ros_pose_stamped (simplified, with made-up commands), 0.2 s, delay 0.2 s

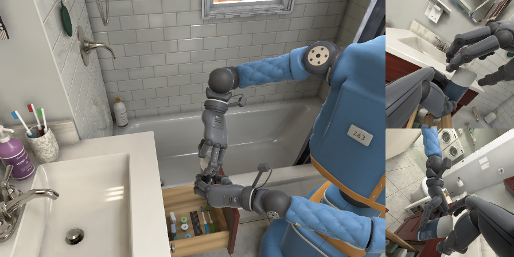R 522 -302 501, 34 -17 -92, 53 85 4, 75, tips 17 3 124, 28 92 126, 6 97 125, -13 41 67. L 521 -300 422, -29 -89 -34, -95 31 1, 19, tips 16 -30 123, 25 -66 124, 6 -66 124, -14 -43 56. Camera 918 95 1070, -51 -58 -63, -75 66 0
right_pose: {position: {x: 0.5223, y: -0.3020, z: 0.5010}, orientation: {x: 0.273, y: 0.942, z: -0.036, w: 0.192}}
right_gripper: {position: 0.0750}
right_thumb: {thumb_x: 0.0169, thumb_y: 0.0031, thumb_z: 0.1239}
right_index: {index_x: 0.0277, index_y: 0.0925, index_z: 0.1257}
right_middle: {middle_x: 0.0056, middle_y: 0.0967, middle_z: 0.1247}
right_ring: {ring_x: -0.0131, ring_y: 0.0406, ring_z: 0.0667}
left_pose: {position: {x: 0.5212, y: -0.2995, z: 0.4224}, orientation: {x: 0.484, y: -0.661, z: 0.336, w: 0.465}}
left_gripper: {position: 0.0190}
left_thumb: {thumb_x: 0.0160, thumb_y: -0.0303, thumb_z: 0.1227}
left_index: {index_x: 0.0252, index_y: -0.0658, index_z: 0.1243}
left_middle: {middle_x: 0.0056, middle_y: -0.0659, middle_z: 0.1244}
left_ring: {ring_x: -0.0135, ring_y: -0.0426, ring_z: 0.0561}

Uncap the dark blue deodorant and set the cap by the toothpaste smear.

right_pose: {position: {x: 0.5225, y: -0.3019, z: 0.5004}, orientation: {x: 0.398, y: 0.908, z: 0.012, w: 0.130}}
right_gripper: {position: 0.0467}
right_thumb: {thumb_x: 0.0169, thumb_y: 0.0150, thumb_z: 0.1239}
right_index: {index_x: 0.0265, index_y: 0.0779, index_z: 0.1246}
right_middle: {middle_x: 0.0056, middle_y: 0.0779, middle_z: 0.1248}
right_ring: {ring_x: -0.0132, ring_y: 0.0406, ring_z: 0.0669}
left_pose: {position: {x: 0.5212, y: -0.2987, z: 0.4230}, orientation: {x: 0.486, y: -0.667, z: 0.333, w: 0.457}}
left_gripper: {position: 0.0042}
left_thumb: {thumb_x: 0.0240, thumb_y: -0.0703, thumb_z: 0.1017}
left_index: {index_x: 0.0232, index_y: -0.0428, index_z: 0.1152}
left_middle: {middle_x: 0.0056, middle_y: -0.0445, middle_z: 0.1140}
left_ring: {ring_x: -0.0134, ring_y: -0.0426, ring_z: 0.0560}
